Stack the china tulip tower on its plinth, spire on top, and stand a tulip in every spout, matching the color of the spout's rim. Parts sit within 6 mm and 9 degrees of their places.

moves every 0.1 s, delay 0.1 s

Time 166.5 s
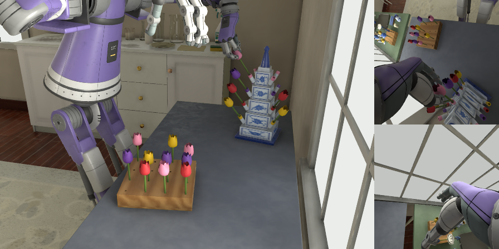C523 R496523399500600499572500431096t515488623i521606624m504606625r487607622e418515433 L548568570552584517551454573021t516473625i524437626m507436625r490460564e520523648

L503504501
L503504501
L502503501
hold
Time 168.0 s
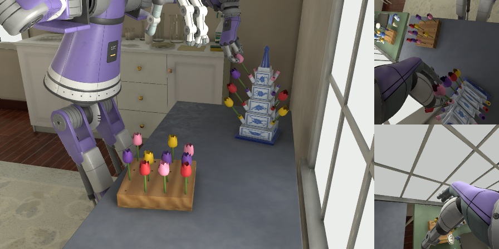C523 R496523399500600499572500431096t515488623i521606624m504606625r487607622e418515433 L550571570552584517551454573028t515476625i524433626m507433625r490460564e520524648

Lt500502500
Lr500500501
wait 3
L501500500
L498496499
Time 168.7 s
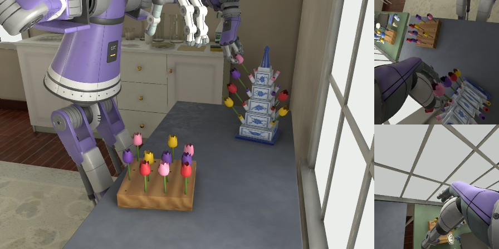C523 R496523399500600499572500431096t515488623i521606624m504606625r487607622e418515433 L550571570552584517551454573036t515479625i524427626m507428625r490460566e520524648

L493489497
L485482491499498501500
L477479482498495501500
L473488472496491502500e514499483
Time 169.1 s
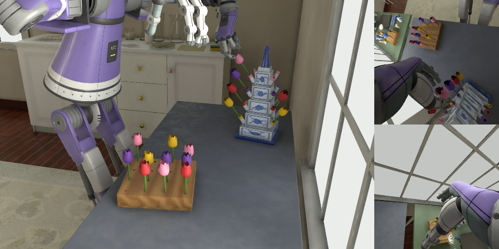C523 R496523399500600499572500431096t515488623i521606624m504606625r487607622e418515433 L545566568551584517549455575036t515479625i524427626m507428625r490460566e521523647

L473505463494487504500e518505475
L475517458493484504500
L476522456492483505500
L476521456491482505500
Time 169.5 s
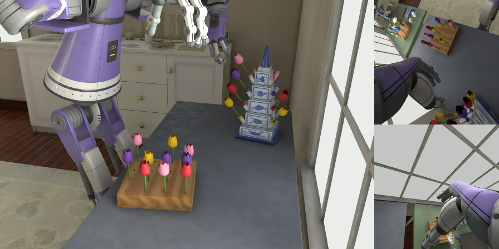C523 R496523399500600499572500431096t515488623i521606624m504606625r487607622e418515433 L534568552544588519535464586036t515479625i524427626m507428625r490460566e528526637

L476521458492482504500
L476521458492482504500
L478520459491483504500
L478521460491482504500
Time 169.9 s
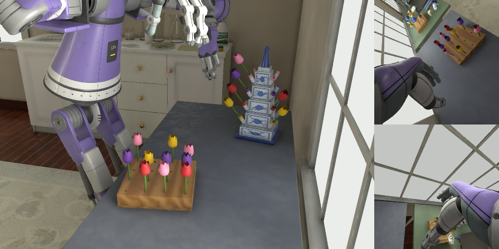C523 R496523399500600499572500431096t515488623i521606624m504606625r487607622e418515433 L523577534533593519513476596036t515479625i524427626m507428625r490460566e534535620

L477521460491482504500e501526459
L477520461492483504500
L477520460492483504500
L477520460491482504500
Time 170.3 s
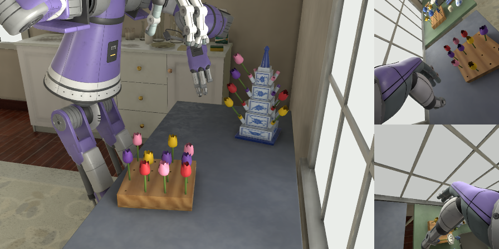C523 R496523399500600499572500431096t515488623i521606624m504606625r487607622e418515433 L513586517522596515489488599036t515479625i524427626m507428625r490460566e535546602

L477520460491482504500
L477521459492482504500
L476521459492483504500e477525461
L476522459491483504500e474523463
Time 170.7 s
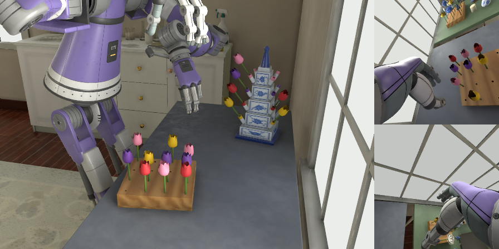C523 R496523399500600499572500431096t515488623i521606624m504606625r487607622e418515433 L503595499513599508464497593036t515479625i524427626m507428625r490460566e528559584

L476522458491483504500e470523463
L476523460492483504500e468522466
L478524463493485503500e467518470
L484524471495489502500e473513479
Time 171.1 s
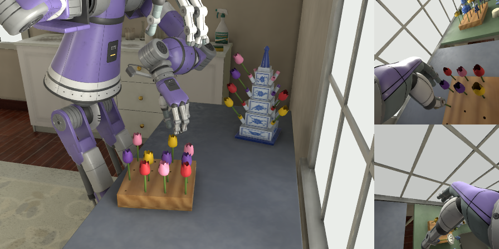C523 R496523399500600499572500431096t515488623i521606624m504606625r487607622e418515433 L492604482506600498442505581036t515479625i524427626m507428625r490460566e515569568

L491521483496493502500e482509489
L496515492
L499507498499499500500
hold
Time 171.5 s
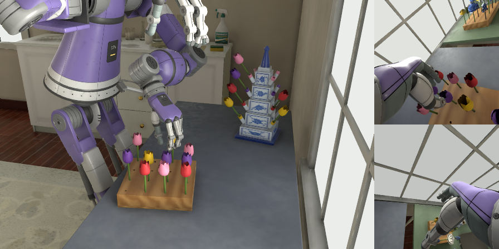C523 R496523399500600499572500431096t515488623i521606624m504606625r487607622e418515433 L488612475504600494434507575036t515479625i524427626m507428625r490460566e507573562

hold
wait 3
L501500501
hold
hold
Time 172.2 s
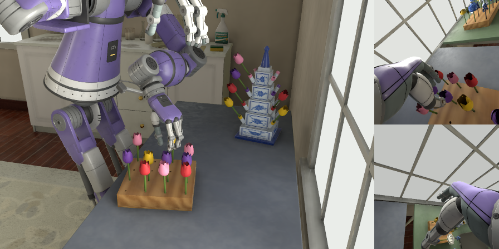C523 R496523399500600500572500431096t515488623i521606624m504606625r487607622e418515433 L488612475504600494434507575036t515479625i524427626m507428625r490460566e506573563

hold
L500506500
L500512500
L500518500
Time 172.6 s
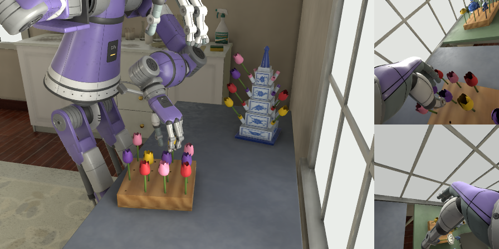C523 R496523399500600499572500431096t515488623i521606624m504606625r487607622e418515433 L488614475504600494434507575036t515479625i524427626m507428625r490460566e506573563

L500520499500501500500
L500518500
L500513500
L500507500
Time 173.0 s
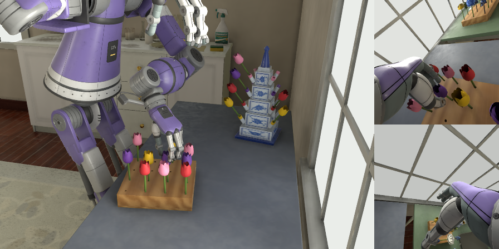C523 R496523399500600499572500431096t515488623i521606624m504606625r487607622e418515433 L488621475504600495435507575036t515479625i524427626m507428625r490460566e504576564

hold
hold
Lt500496500i500504500m500502501
Lt500494500i500506500m500508501
Lt500494500i500506500m500505500
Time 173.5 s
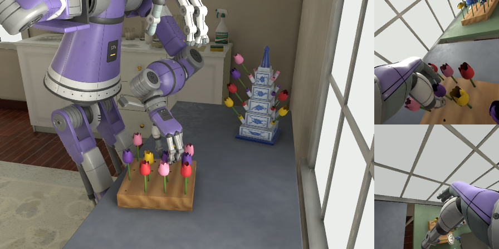C523 R496523399500600499572500431096t515488623i521606624m504606625r487607622e418515433 L488622475504600494435507575035t515478625i524428626m507428625r490460566e504576565

Lt500495500i500506500m500506500
Lt500495500i500505500m500504500
Lt500498499i499501499m500502499
Lt500499499r500500499
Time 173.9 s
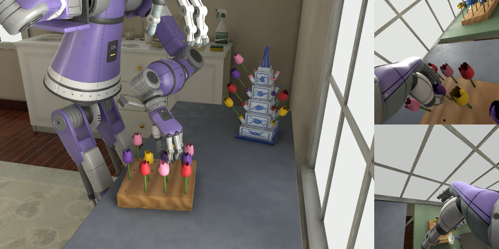C523 R496523399500600499572500431096t515488623i521606624m504606625r487607622e418515433 L488622475504600494435507575023t515473625i524434626m507435626r490460566e504576565

hold
Li500501500r500499498
hold
L500499500
L500493500
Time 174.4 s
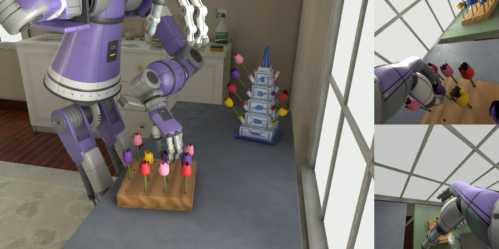C523 R496523399500600499572500431096t515488623i521606624m504606625r487607622e418515433 L488622475504600494435507575023t515473624i524434625m507435625r490459564e504576565

L500486500
L500478500e507492494
L500474499
L500477499m500500501
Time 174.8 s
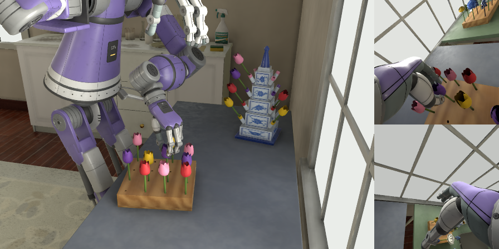C523 R496523399500600500572500431096t515488623i521606624m504606625r487607622e418515433 L488615475504600494435507575023t515473624i524434625m507435625r490459564e505575564

L500483500
L500491501m500501500
Lt500498500
hold
